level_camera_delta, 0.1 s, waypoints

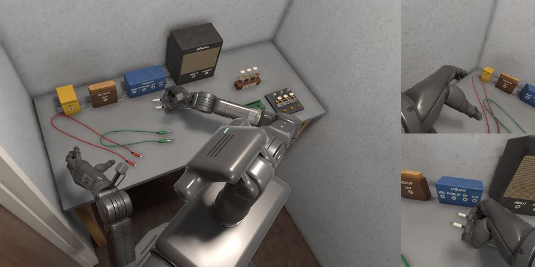R 13 1004 747, -54 84 -5, -26 -11 96, 3, tips 18 33 104, 19 59 106, 6 43 73, -10 40 65, -21 39 59. L -197 877 419, -1 60 80, 96 23 -17, 96, tips 15 12 123, 21 -106 124, 4 -106 125, -13 -107 122, -28 -104 102. Base. Camera 1854, 14 85 52, 99 -16 0

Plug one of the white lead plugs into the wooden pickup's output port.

R501499500500500500506t500497502i499506501m500500501r500500501l500500501 L500500500500499500500 B499500500
